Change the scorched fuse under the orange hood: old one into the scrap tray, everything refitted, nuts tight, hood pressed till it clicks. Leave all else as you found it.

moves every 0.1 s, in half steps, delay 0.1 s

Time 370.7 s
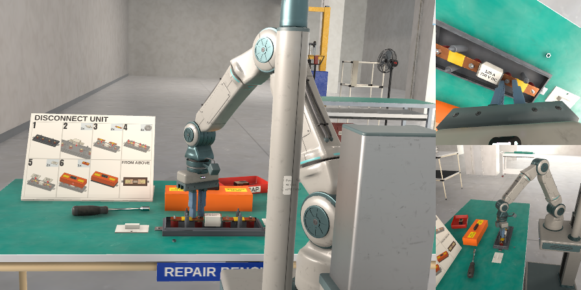C511 R494616574500600500419500442012e538501524

R496500499500416500500
R494500498500394500500
R495500493500390500500
R499500492500390500500
R504500493500390500500
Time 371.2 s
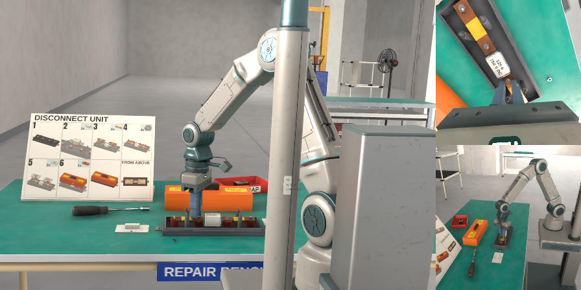C511 R493616573500600500476500403013e541501527

R506500492499388502500e519500508
R505500494499388502500e519500508
R505498494502390501500e524500512
R505498497502396501500e524500515
R505500497500424500500
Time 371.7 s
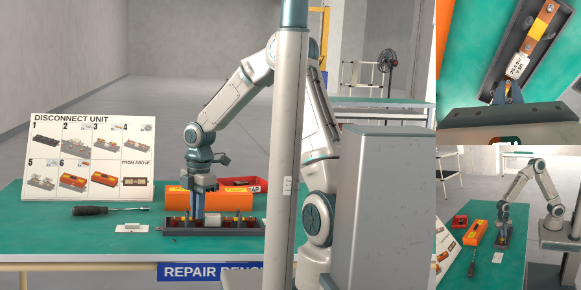C511 R494616572500600500569500427013e547501530

R504500501500458500487
R505500504500482500500
hold
hold
R502500504500510500500
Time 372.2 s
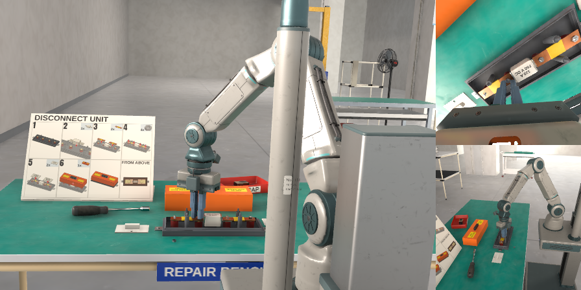C511 R494616571500600500591500459009e549502532

R500502506501550498500
R499502507501592498500
R499502510501614498500
R499502510500618497500
R502502510500618497500
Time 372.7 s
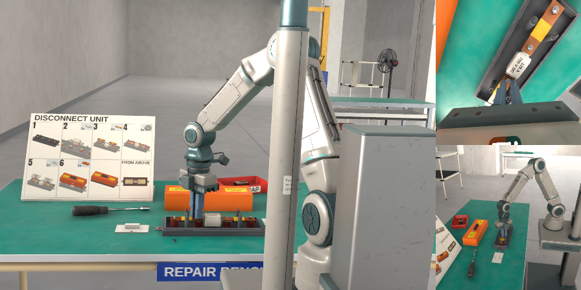C511 R493616571500600500559500419009e546501530

R502502510500618497500
R505502510501620498500
R506502508501620498500
R508502506500620497500
R508502506498612499500
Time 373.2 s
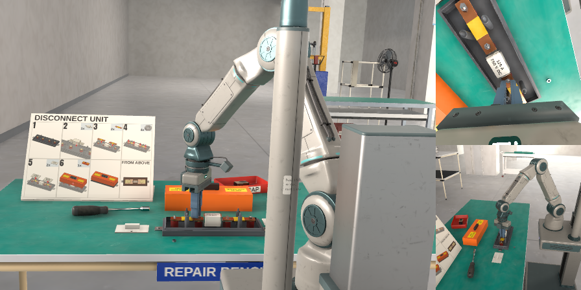C511 R493616573500600500459500409009e540501526

R506502502498572499500
R504502501500530500500
hold
hold
R501502498500502500510
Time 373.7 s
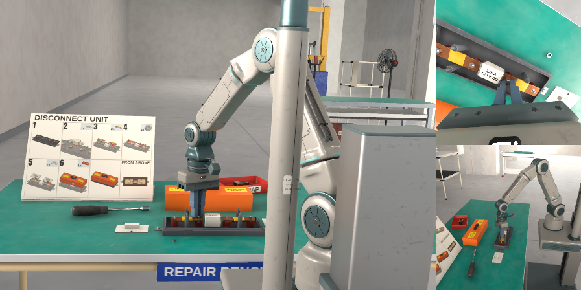C511 R494616574500600500419500441009e538501524

R503502500500502500504
R501502498498494499500
R502500501500458497500
R496500499500416500500
R493500496502394501500
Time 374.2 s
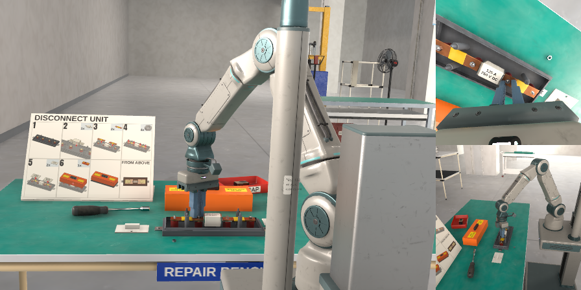C511 R494616574500600500426500432013e538501525

R495500493502390501500
R499500492500388500500
R504500493500388500500
R505500494500390500500
R506498492499390502500
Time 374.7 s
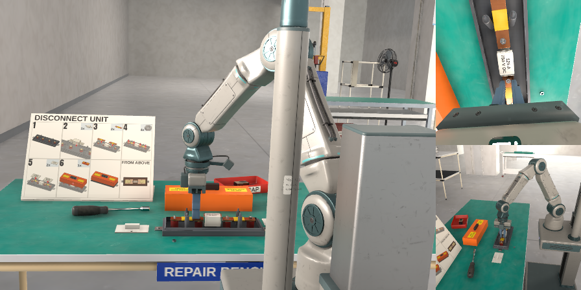C511 R493616573500600500516500401013e543501529

R507498495499390502500
R505500497502394501500
R503500497502424501500
R506500500500458500487
R506500502500484500500
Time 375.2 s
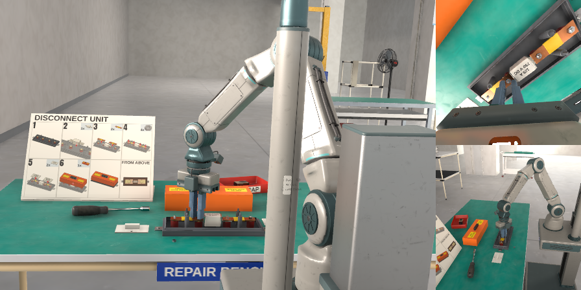C511 R494616571500600500588500452013e549502532

R503500503500496500500
hold
R502500504500508500500
R500500506501548498500
R498502506500592497500
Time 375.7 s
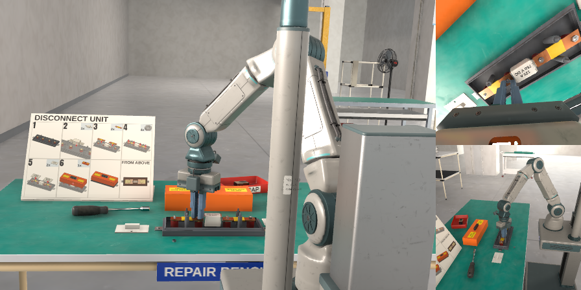C511 R494616571500600500591500458009e550502533

R498502509500614497500
R499502510501618498500
R501502508501618498500
R502502510500620500500
R504502508498620499500
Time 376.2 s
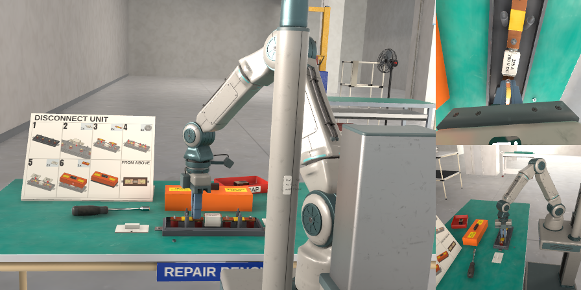C511 R493616572500600500521500402009e544501529

R505502510500620497500
R506502508500618497500
R508502506501612498500
R505502504500572500500
R504502501500530500500
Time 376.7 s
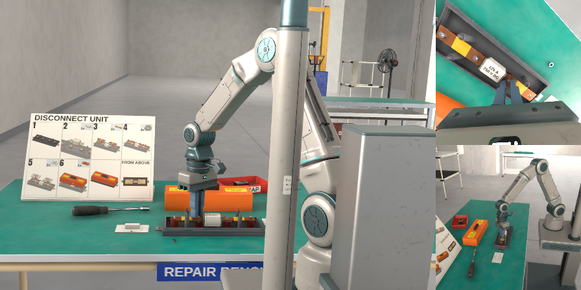C511 R494616574500600500427500432009e539501525

hold
hold
R503502500500502497510
R503502500500500497504
R500502500500494500500
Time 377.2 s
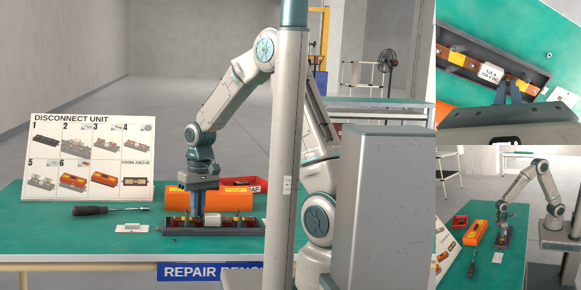C511 R494616574500600500419500442009e538501524

R499500502500456500500
R496500499500416500500e506502508
R495500496500394500500
R495500493502390501500
R501500493500390503500
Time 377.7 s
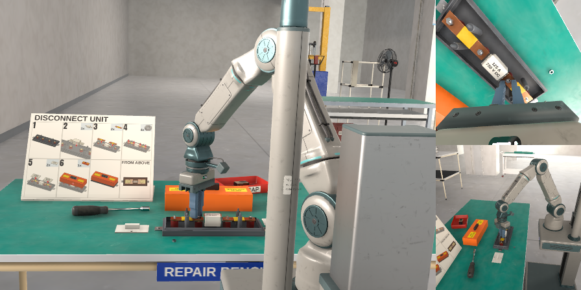C511 R493616574500600500457500410013e540501526

R504500493499390502500
R505498494500388500500
R505498494502388501500
R505500494502390501500
R507500495500396500500
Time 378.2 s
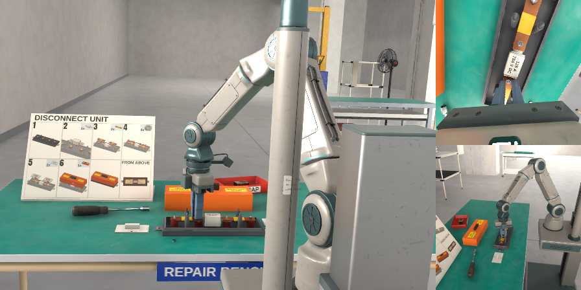C511 R494616572500600500553500415013e546501530

R504500498500424500500
R506500502500458500487
R506500502500482500500
hold
hold
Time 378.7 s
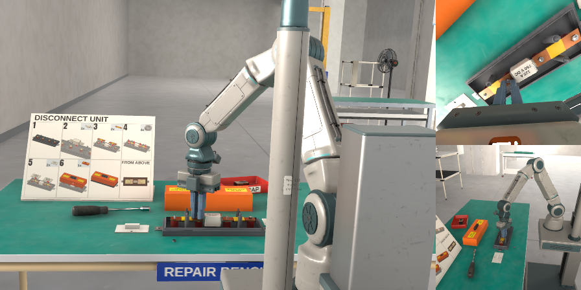C511 R494616571500600500591500459009e550502532

R502500504501510498500
R500500506501548498500
R499500507501592498500
R498502509500614497500
R499502510500618497500
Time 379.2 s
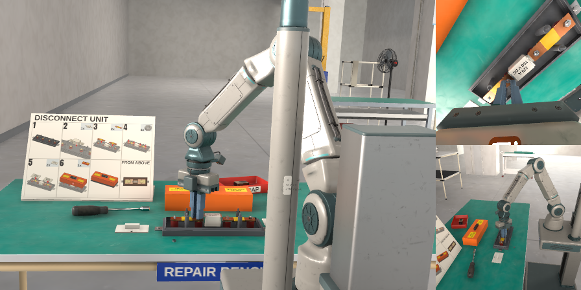C511 R494616571500600500574500433009e548501531

R502502510501620498500
R502502510501620498500
R505502510500620500500
R506502508498618499500
R506502508500618497500
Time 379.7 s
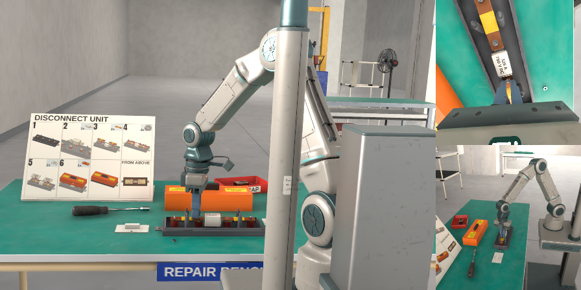C511 R493616573500600500479500402009e542501527

R508502506500612497500
R506502502501574498500
R504502501500530500500
hold
hold
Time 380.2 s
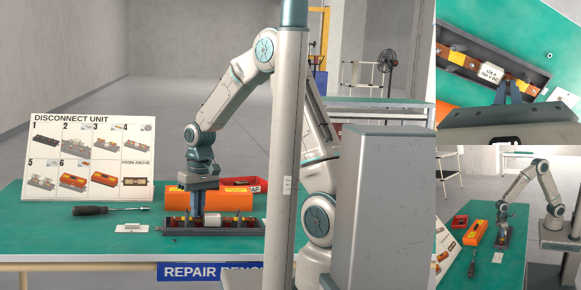C511 R494616574500600500419500441009e538501524

R503502500500502500510
R503502500500502500504
R503500500498494499500
R504500501500456497500
R497500497501416498500
